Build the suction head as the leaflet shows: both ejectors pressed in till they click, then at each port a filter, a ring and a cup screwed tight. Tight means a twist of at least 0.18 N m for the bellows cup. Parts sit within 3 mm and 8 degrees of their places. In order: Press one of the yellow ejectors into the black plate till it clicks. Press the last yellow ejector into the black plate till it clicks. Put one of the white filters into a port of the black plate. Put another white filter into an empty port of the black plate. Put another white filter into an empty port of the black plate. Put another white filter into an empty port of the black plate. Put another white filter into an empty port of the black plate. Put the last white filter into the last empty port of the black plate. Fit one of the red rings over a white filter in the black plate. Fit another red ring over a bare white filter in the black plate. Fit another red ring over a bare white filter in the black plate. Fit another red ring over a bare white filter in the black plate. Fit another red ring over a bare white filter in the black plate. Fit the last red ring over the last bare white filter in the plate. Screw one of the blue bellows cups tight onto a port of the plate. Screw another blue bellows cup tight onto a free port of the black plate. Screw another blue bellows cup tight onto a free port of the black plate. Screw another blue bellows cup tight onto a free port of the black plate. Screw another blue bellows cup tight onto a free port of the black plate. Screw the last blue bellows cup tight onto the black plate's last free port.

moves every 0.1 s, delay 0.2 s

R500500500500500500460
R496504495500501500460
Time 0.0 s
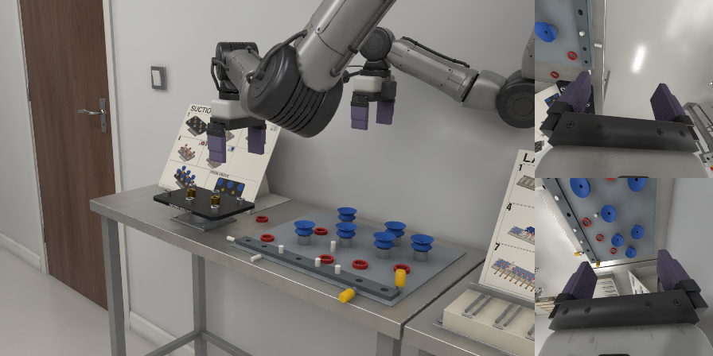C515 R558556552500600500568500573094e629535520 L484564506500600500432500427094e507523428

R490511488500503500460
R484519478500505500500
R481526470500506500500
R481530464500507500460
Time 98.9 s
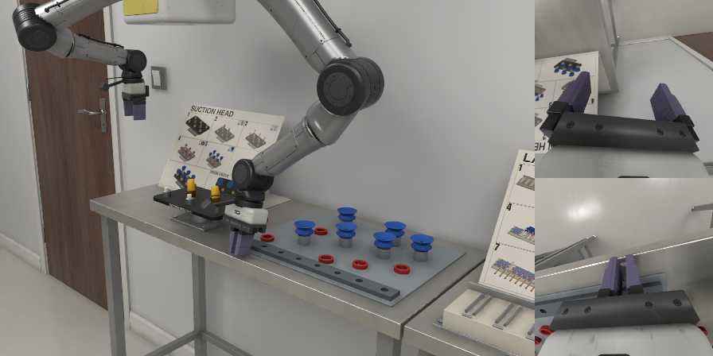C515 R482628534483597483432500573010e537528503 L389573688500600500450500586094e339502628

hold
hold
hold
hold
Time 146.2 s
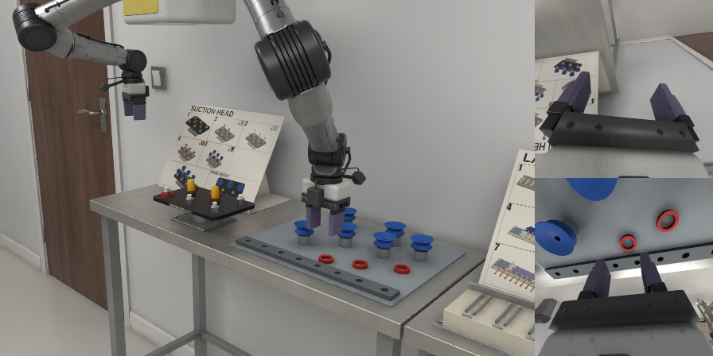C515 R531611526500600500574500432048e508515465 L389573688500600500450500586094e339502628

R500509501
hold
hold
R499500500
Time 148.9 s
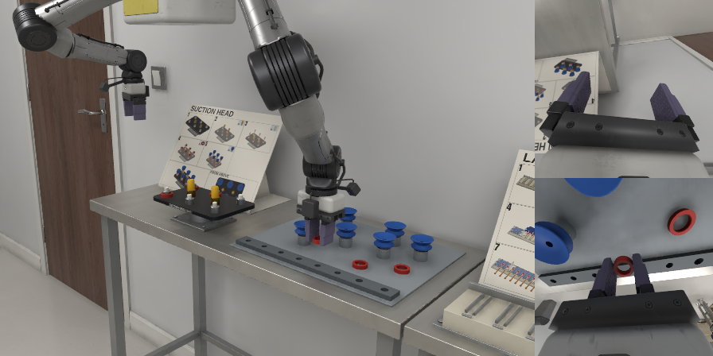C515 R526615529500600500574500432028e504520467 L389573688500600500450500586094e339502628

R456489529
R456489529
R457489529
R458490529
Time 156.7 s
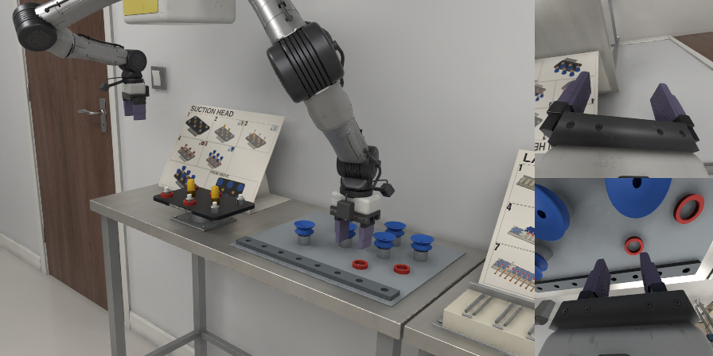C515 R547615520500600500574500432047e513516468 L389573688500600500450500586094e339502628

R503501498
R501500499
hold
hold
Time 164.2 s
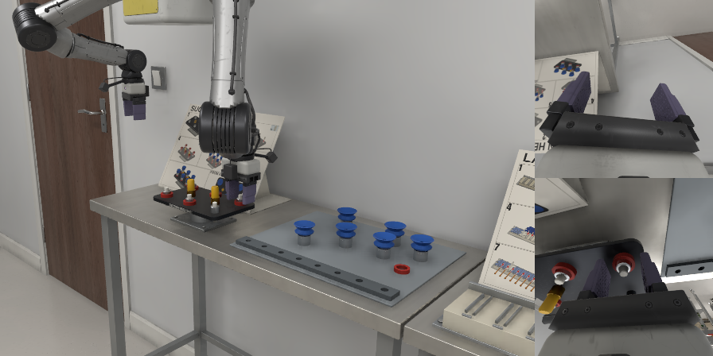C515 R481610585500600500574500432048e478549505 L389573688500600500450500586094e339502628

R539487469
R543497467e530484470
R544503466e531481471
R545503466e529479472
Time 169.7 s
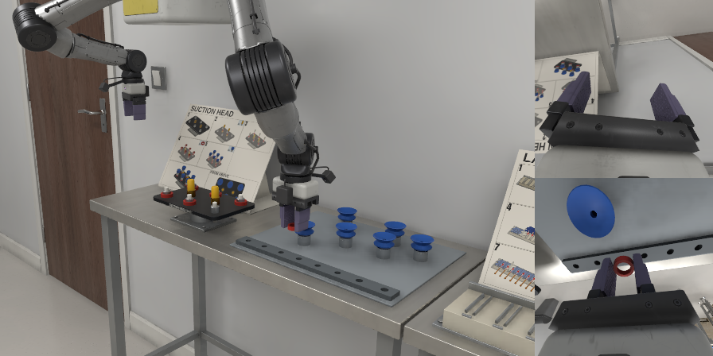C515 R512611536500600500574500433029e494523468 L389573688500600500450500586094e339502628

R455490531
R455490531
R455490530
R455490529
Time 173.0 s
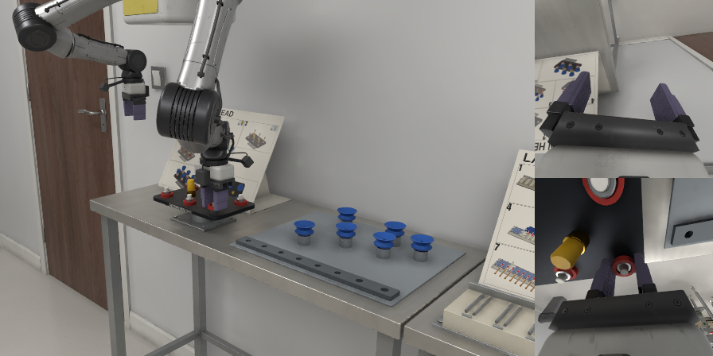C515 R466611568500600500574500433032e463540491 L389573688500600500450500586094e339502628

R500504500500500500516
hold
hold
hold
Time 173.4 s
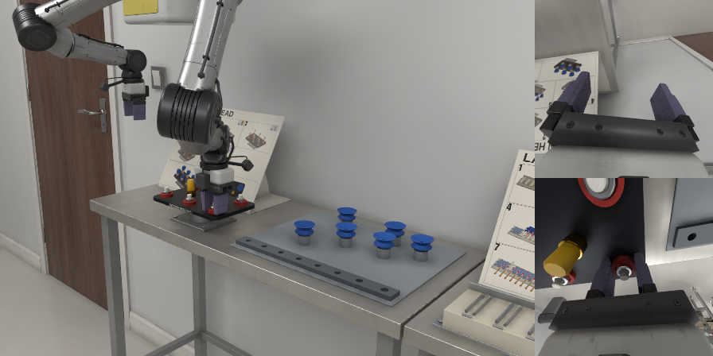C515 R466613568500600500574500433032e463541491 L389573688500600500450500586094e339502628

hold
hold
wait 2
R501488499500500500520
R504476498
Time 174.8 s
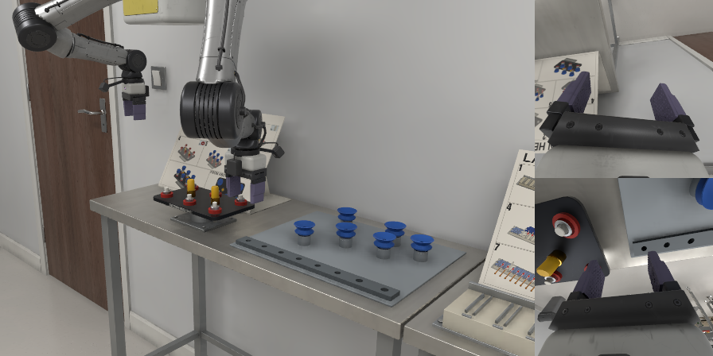C515 R488603561500600500574500433068e476537483 L389573688500600500450500586094e339502628

R548505486
R544505487
R535504490
R525502493
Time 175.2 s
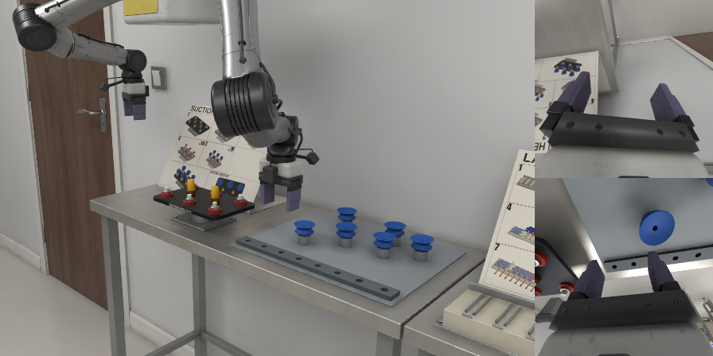C515 R509605554500600500574500433068e490534479 L389573688500600500450500586094e339502628

R514501496
R508501498
hold
hold
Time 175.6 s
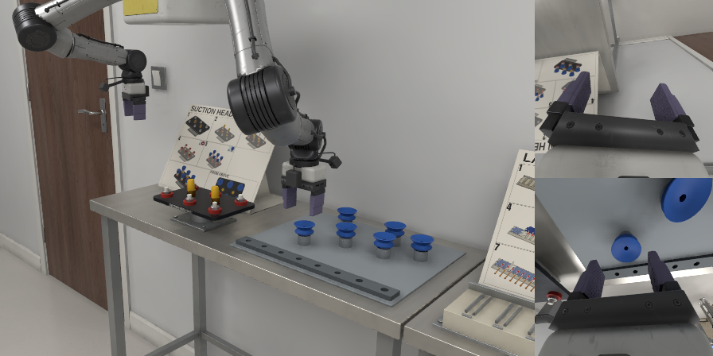C515 R520607551500600500574500433068e496532478 L389573688500600500450500586094e339502628

hold
R500510499
R500520499
R500525500
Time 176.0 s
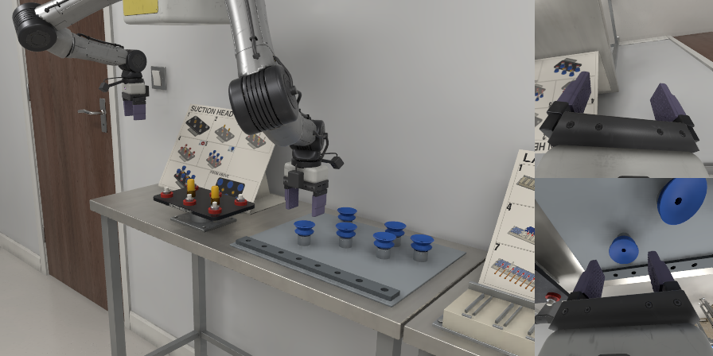C515 R521607551500600500574500433068e497532478 L389573688500600500450500586094e339502628

R501524500
R501520500
R500515500500500500460
R499510500500500500460
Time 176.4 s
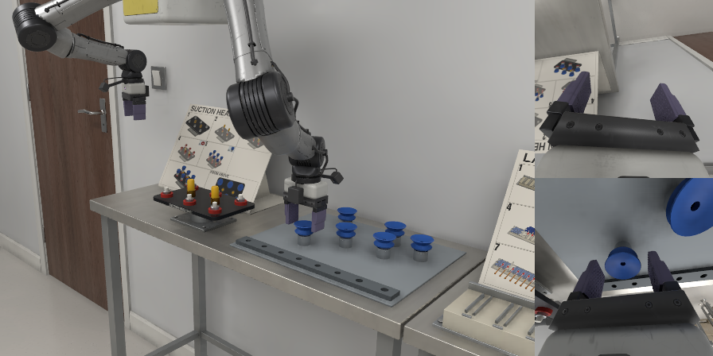C515 R521617551500600500574500432068e495535481 L389573688500600500450500586094e339502628

R500505500500500500460
R500502500500500500460
R500500500500500500460
R500500500500500500490
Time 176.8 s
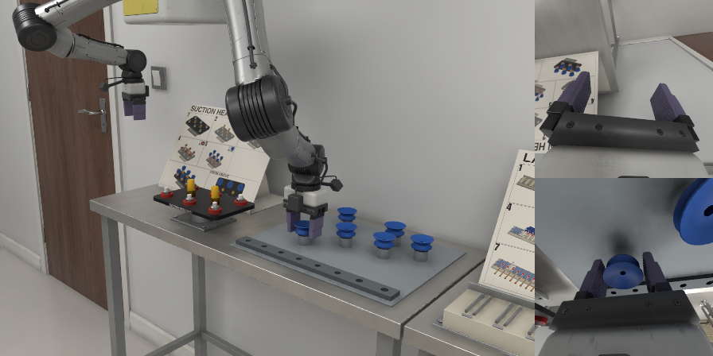C515 R521621551500600500574500433051e495537483 L389573688500600500450500586094e339502628

R500500500500500500490
R500500500500500500490
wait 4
R499487500
R498473501
R493462506500498500500
R486459512500493500500
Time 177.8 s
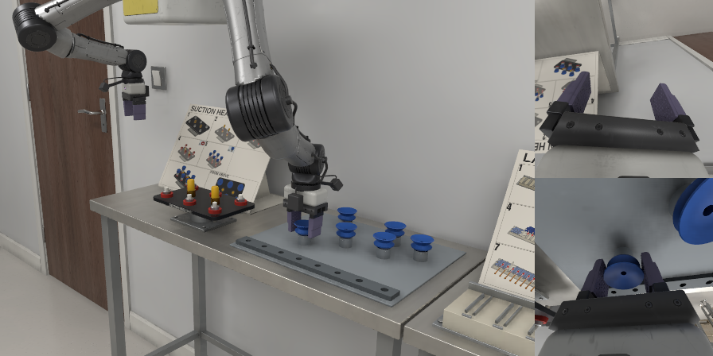C515 R521619551500600500574500433050e495536483 L389573688500600500450500586094e339502628

R480466518500477500500
R476476521500460500500
R472485525500452500500
R467490528500451500500
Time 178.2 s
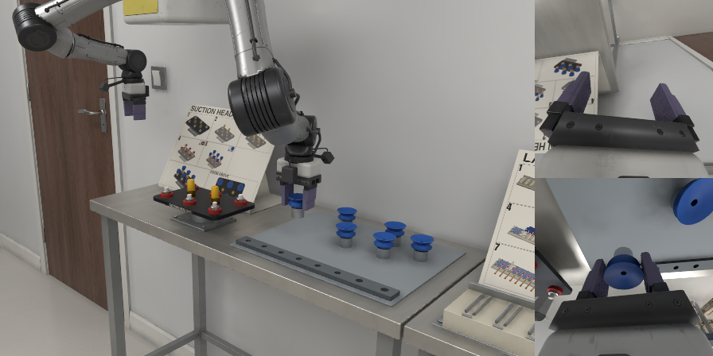C515 R516604555500600500583500444050e497533479 L389573688500600500450500586094e339502629

R463493531500451500500
R463494532500451501500
R463495532499452501500
R464495531500452500500
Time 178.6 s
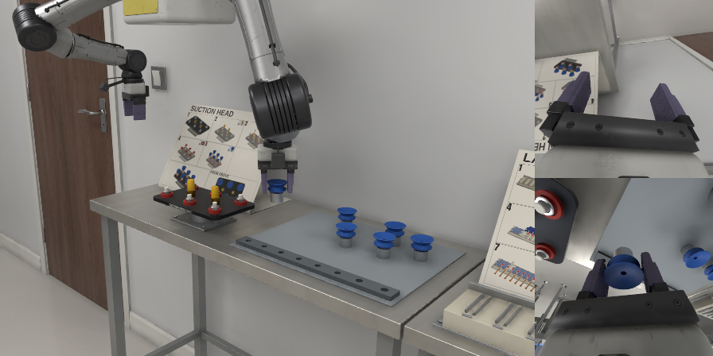C515 R503598567501600500599499512050e504537487 L389573688500600500450500586094e339502628

R463495531500451500500
R463494531500451500500
R463494532500452501500
R463494532500452501500
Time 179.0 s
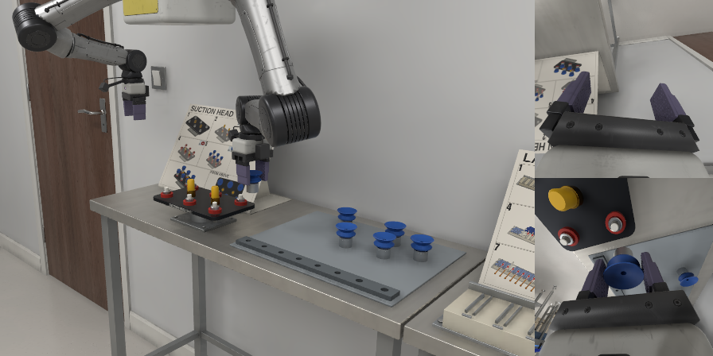C515 R488596580501600500567500575050e509543502 L389573688500600500450500586094e339502628

R463495532500451500500
R463495532500451500500
R463495531499451501500
R464494531499452501500
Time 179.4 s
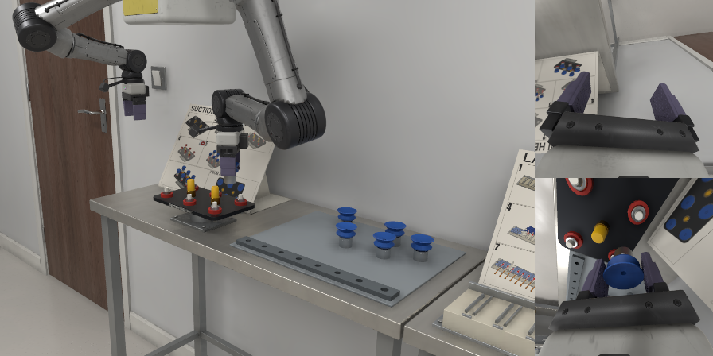C515 R472594594501600500501500600050e513548523 L389573688500600500450500586094e339502628

R464494532500452500500
R464495531500452500500
R467500528500454501500
R473506523500460501500
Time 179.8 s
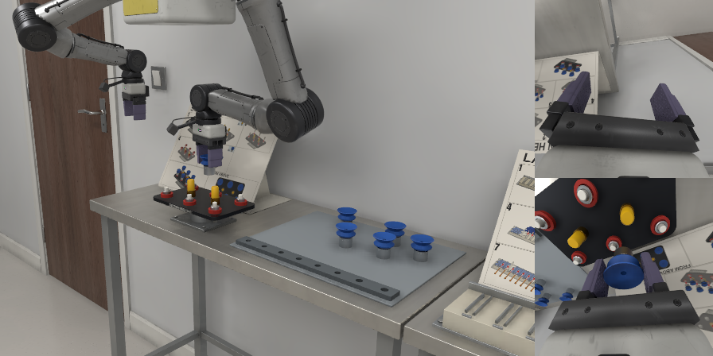C515 R457592608501600500435501576050e514548549 L389573688500600500450500586094e339502628

R483514515500476501500
R491518507
R497515501
R499508500500500500500
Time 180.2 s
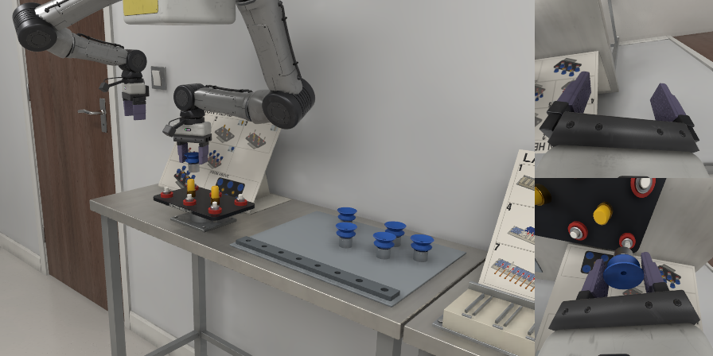C515 R446594618501600500405501531050e511544569 L389573688500600500450500586094e339502628

R500503500
hold
hold
R500507500
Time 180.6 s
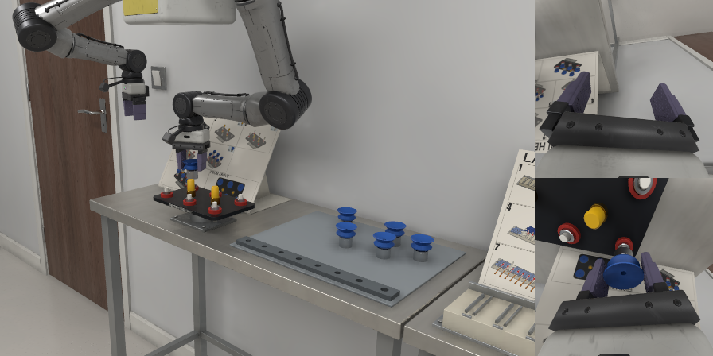C515 R445599618500600500405500530050e509544569 L389573688500600500450500586094e339502628

R500513501
R500513501
R500509500501504500500
R500504500501524500500
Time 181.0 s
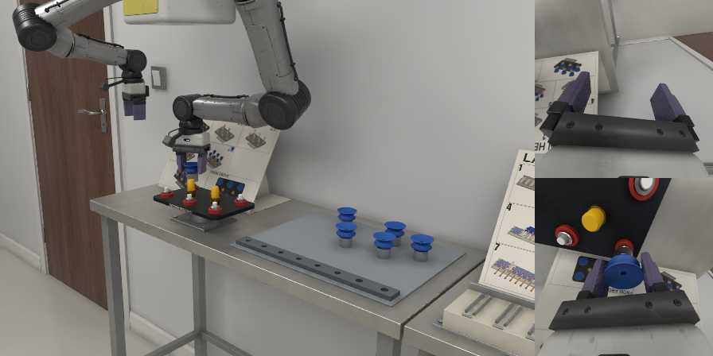C515 R445602618500600499405500530050e508545568 L389573688500600500450500586094e339502628

R500501500500546500500e479515472
R500501500500557500500
R499501500500559500500
R499501500500560500500
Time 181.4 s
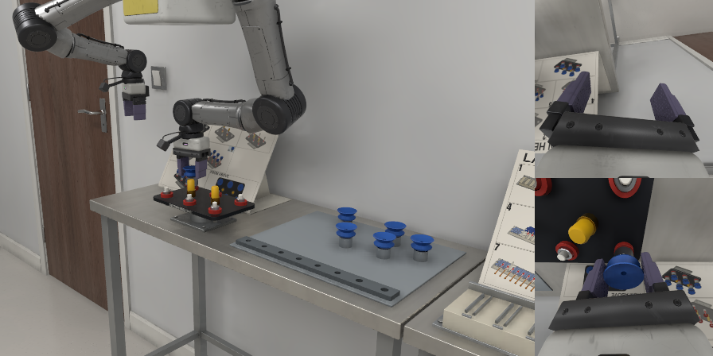C515 R445604619500600500420500560050e504548563 L389573688500600500450500586094e339502628

R499501500500560500500
R499501500500560500500
R499501500500559500500
R499501501500559500500
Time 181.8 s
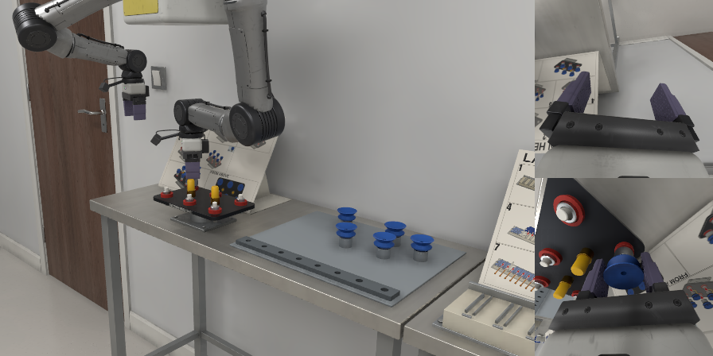C515 R445604618500600500493500600050e491553551 L389573688500600500450500586094e339502628

R499501501500560500500
R499501501501560500500
R499501501501560500500
R499501501500560500500
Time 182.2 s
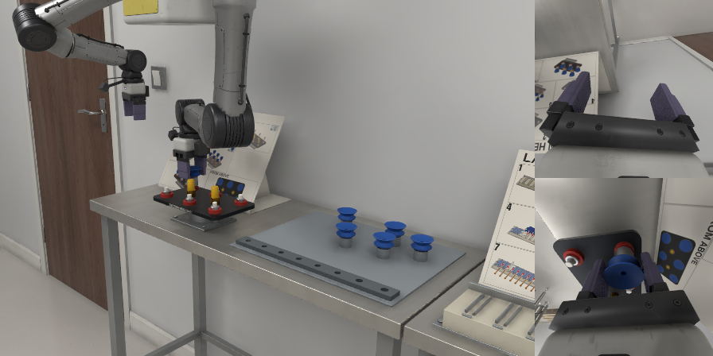C515 R445604618500600500571500570050e474554542 L389573688500600500450500586094e339502628

R499501501500560500500
R500501501500559500500
R500501501500559500500
R500501501500560500500e473490500
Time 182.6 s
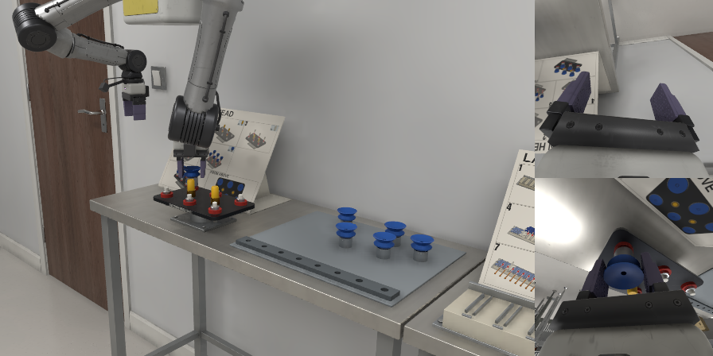C515 R445604618500600500600500491050e456551537 L389573688500600500450500586094e339502628

R500501501500560500500e492496501
R500501501500559500500e502500501
R500501501500559500500e503501501
R500501500500559500500e502501500
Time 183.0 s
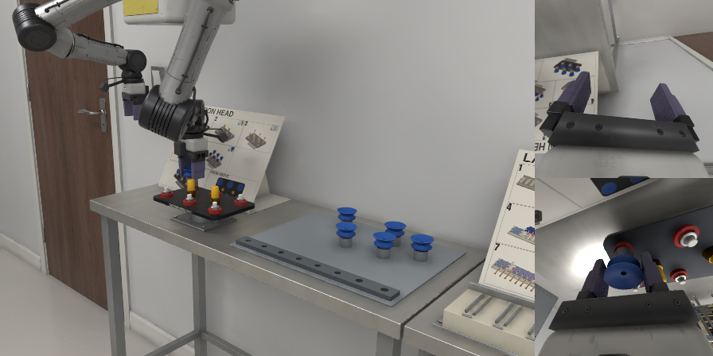C515 R445604618500600500558500418050e444547537 L389573688500600500450500586094e339502628

R500501500500556500511e497499500
R500501500500536500500
hold
hold
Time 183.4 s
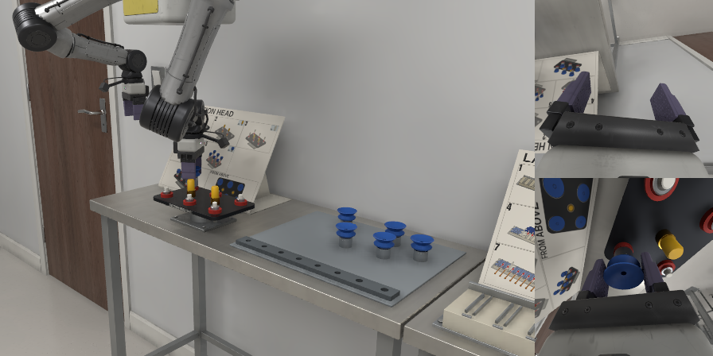C515 R445604618500600500477500403050e444547537 L389573688500600500450500586094e339502628

hold
R500500500500500500500
R500500500
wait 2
R501500501500476500500e520508500
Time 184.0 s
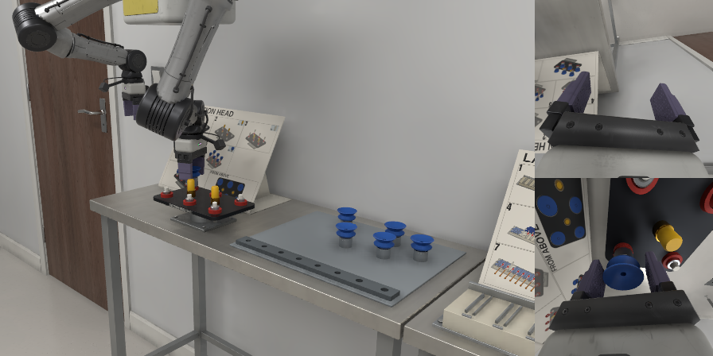C515 R445604618500600500466500406061e443546537 L389573688500600500450500586094e339502628

R501500501500452500500
R502501500500442500500e544515503
R500500500500442500500
R500500500500442500500
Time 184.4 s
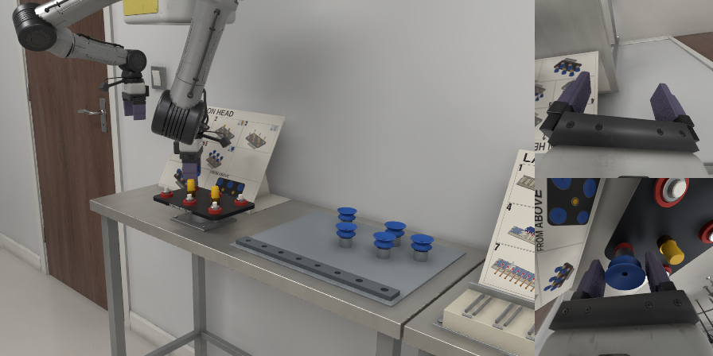C515 R445604619500600500509500400061e450549537 L389573688500600500450500586094e339502628

R500500501500441500500e544508512
R501500500499441500500
R501500500499442500500
R500500500499442501500
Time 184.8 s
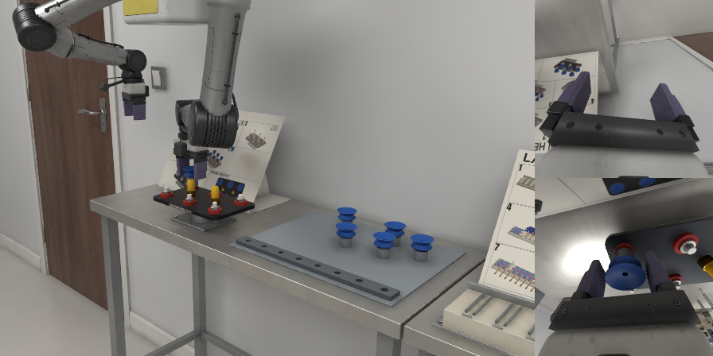C515 R445604619501600501581500442061e468554540 L389573688500600500450500586094e339502628

R500500500500442501500e540498521
R500500500500442500500
R500500500500442500500
R499500501500442501500
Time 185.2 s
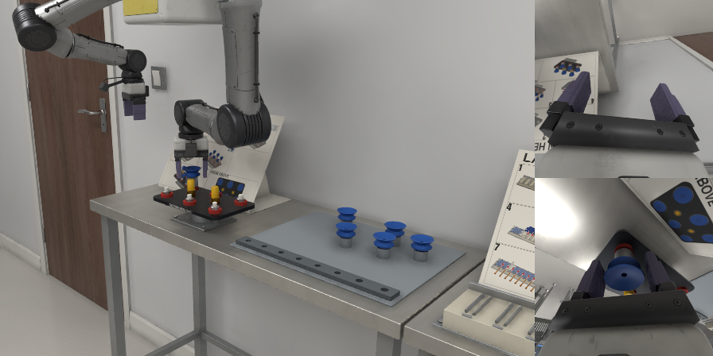C515 R445604619500600500597500523061e485554547 L389573688500600500450500586094e339502628

R500500501500442501500
R500500501499442500500e530486532
R500500500499442500500
R500499501500442500500
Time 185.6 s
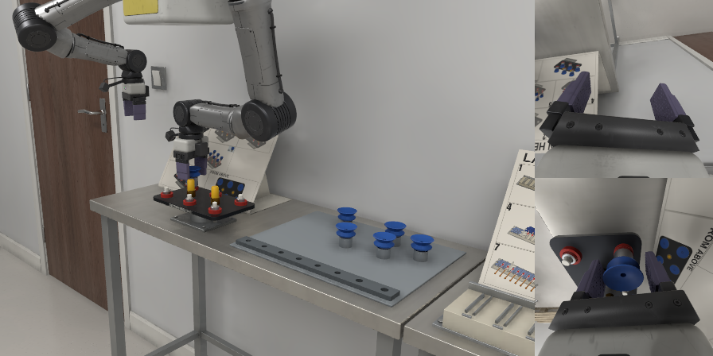C515 R445604619500600500547500588061e499551558 L389573688500600500450500586094e339502628

R500499500500445500460
R500499500500465500460
R500500500500487501460
R499500499499499501460
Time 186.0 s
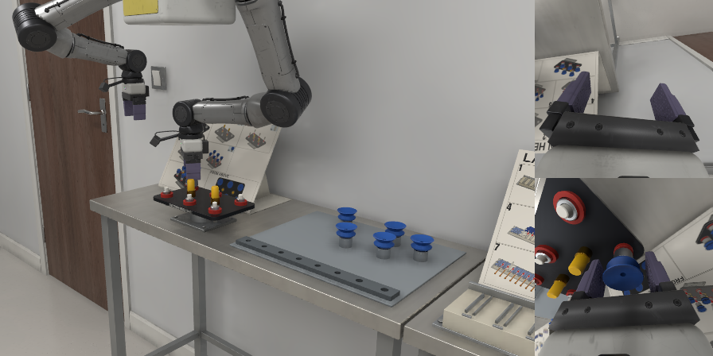C515 R445604619501600500469500595061e510544571 L389573688500600500450500586094e339502628

R500500501500501500460
R500500501500501500490
R500500501500504500490
R500500501500525500490
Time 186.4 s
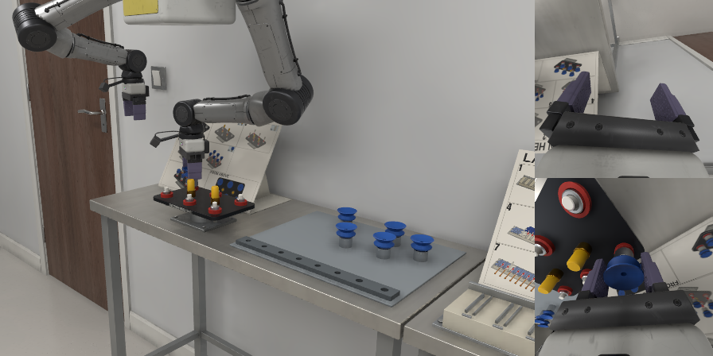C515 R445604618500600500465500594050e511542572 L389573688500600500450500586094e339502628

R499500501500547500500
R499500501500559500500
R499500501500561500500
R499500501500561500500
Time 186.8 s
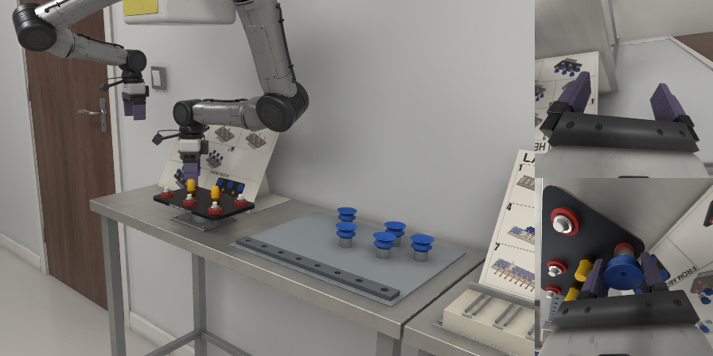C515 R445604618500600500509500600050e507546567 L389573688500600500450500586094e339502628

R499500502500561500500e470511473
R499500502500561500500
R500500502501561500500
R500500502501561500500
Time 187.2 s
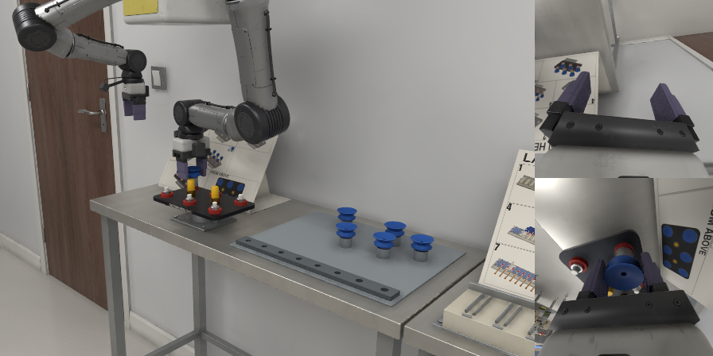C515 R445604618500600500583500556050e495552554 L389573688500600500450500586094e339502628

R500500502500561500500
R500500502500562500500e460500482
R500500502500562500500
R500500502501561500500
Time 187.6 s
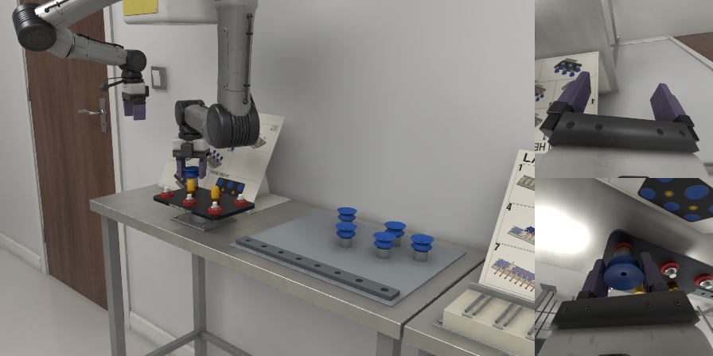C515 R445604618500600500596500472050e479554544 L389573688500600500450500586094e339502628

R500500502501561500500
R500500502500561500500e457491492
R500500502500561500500
R500500501500560500500
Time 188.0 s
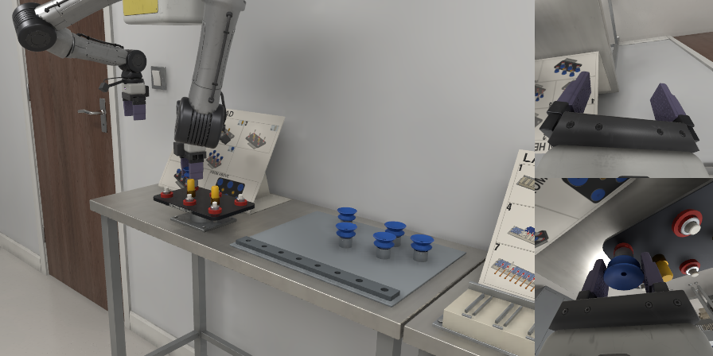C515 R445605618500600500539500408050e461552539 L389573688500600500450500586094e339502628

R500500501500559500500e470488499
R500500501500559500500e489495500
R500500501500558500500e498499501
R500500501500557500500e499499501
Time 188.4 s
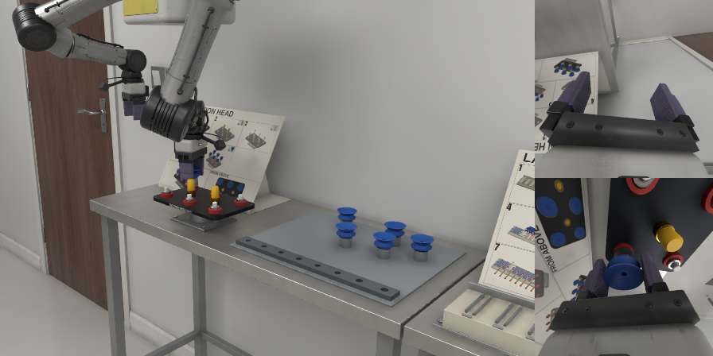C515 R445605618500600500455500411050e445547537 L389573688500600500450500586094e339502628

R500500501500557500511e500500501
R500500501500541500500e502501500
R500500501500519500500
hold
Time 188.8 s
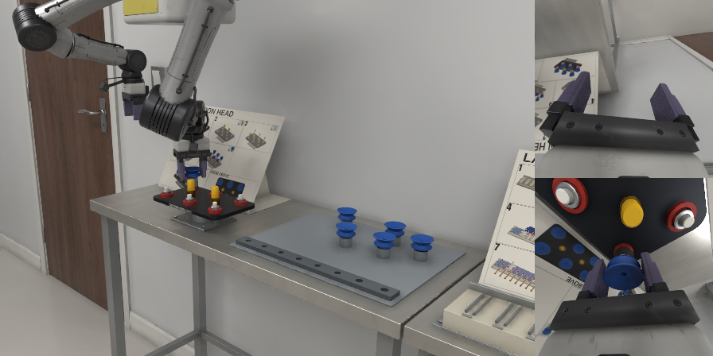C515 R445605618500600500404500471050e444547538 L389573688500600500450500586094e339502628

hold
hold
hold
hold
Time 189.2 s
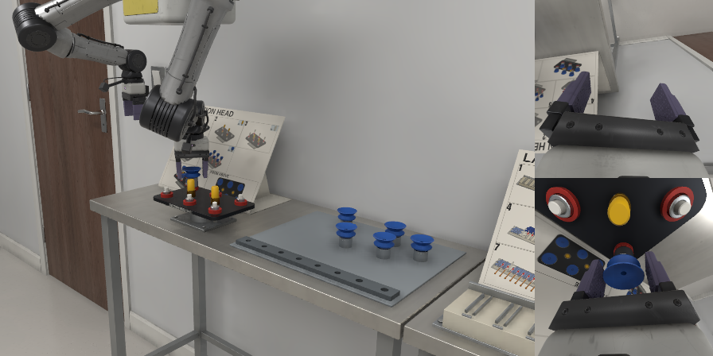C515 R445605619500600500402500480061e444547538 L389573688500600500450500586094e339502628

R500500499500475500500e519507499
R500500499500450500500
R501500499500440499500e544514503
R500500500500439500500
R500500500499439500500e545510510
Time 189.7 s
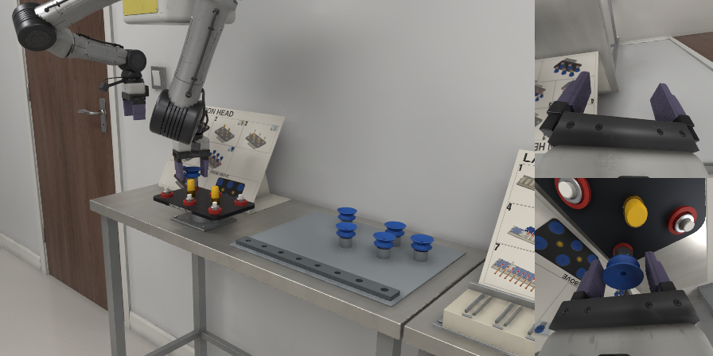C515 R445605619500600500415500448061e451550537 L389573688500600500450500586094e339502628

R500500500499440500500
R500500500500440500500e544504515
R500500499500439501500
R501500500499439501500
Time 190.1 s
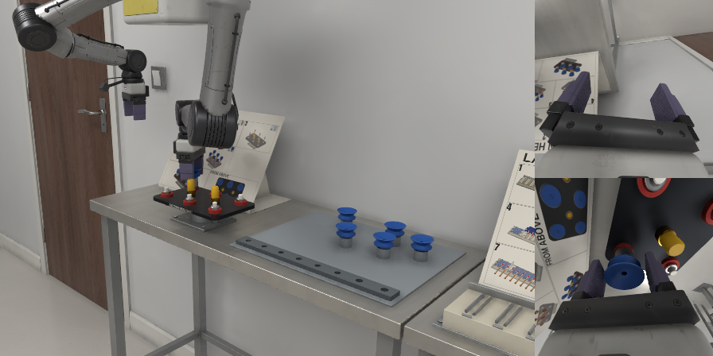C515 R445604619501600500487500401061e470554541 L389573688500600500450500586094e339502628

R500500500499440501500e539497524
R500500501500440500500
R501500501500439500500
R499500500499439501500e533489530
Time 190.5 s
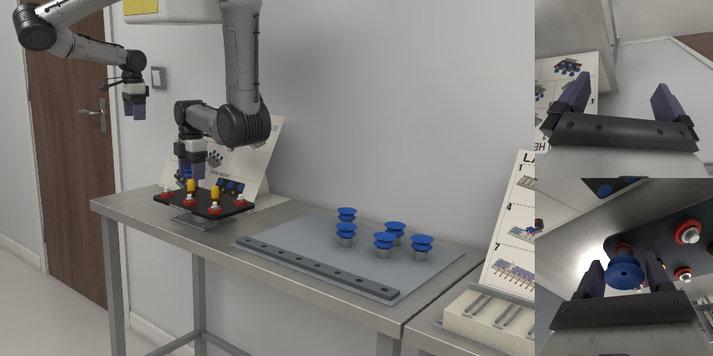C515 R445605618500600500569500427061e487554549 L389573688500600500450500586094e339502628

R499500500499440501500
R501500501500440500500
R500499500500440500500e526482534
R499499500500439500500
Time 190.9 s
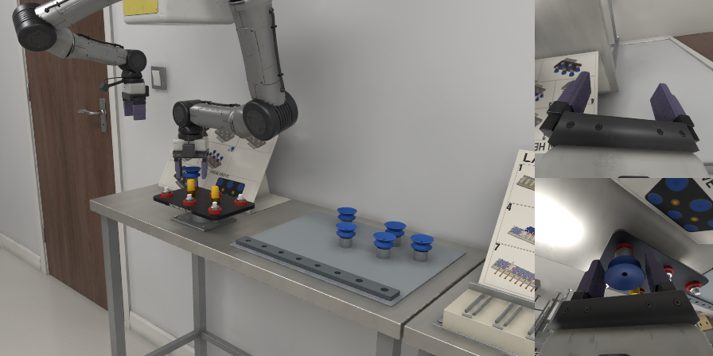C515 R445605618500600500600500508061e502549560 L389573688500600500450500586094e339502628

R500500501500440500500
R500500500499440501500
R500500501499440500500e513475536
R500499501500440500500e508480528
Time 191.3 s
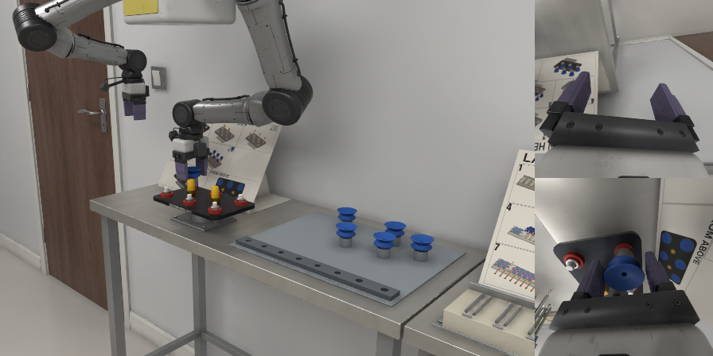C515 R445605618501600501557499582061e511541574 L389573688500600500450500586094e339502628

R500499500500444500460e504488516
R499500499499464501460
R500500500500486500460e500499501
R500500500500497500460
